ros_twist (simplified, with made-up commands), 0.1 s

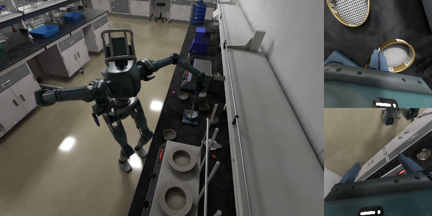R 274 -314 343, 0 0 -100, 0 100 0, 110. L 384 552 81, 1 1 -100, 40 91 2, 3. Base. Camera 939 -614 1070, -47 56 -69, 74 67 4

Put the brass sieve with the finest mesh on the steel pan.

right_twist: {linear: {x: 0.000, y: 0.000, z: 0.000}, angular: {x: 0.00, y: 0.00, z: 0.00}}
right_gripper: {position: 0.110}
left_twist: {linear: {x: -0.085, y: -0.213, z: 0.038}, angular: {x: 0.00, y: 0.03, z: -0.28}}
left_gripper: {position: 0.000}
cmd_vel: {linear: {x: 0.000, y: 0.000}, angular: {z: 0.00}}
